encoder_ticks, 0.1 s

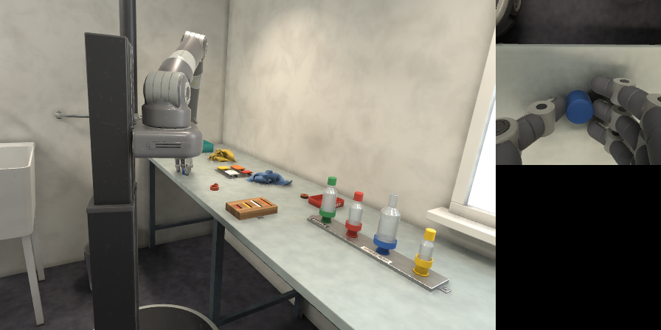R joints -70 58 11 91 -22 30 -23, 177 599 27, -3 10 -99, -23 97 10, 28, tips 0 -26 176, 30 22 178, 0 26 178, -30 23 178. Torso joints 859. Base. Camera 22 -997 482, 29 92 -25, 96 -28 7
1255,2711,2171,3087,1796,2394,1783,28,0,-26,176,30,22,178,0,26,178,-30,23,178,859,0,0,2048

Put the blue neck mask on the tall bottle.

1255,2710,2171,3088,1797,2393,1783,13,0,-17,172,30,20,177,0,22,176,-30,22,177,859,0,0,2048
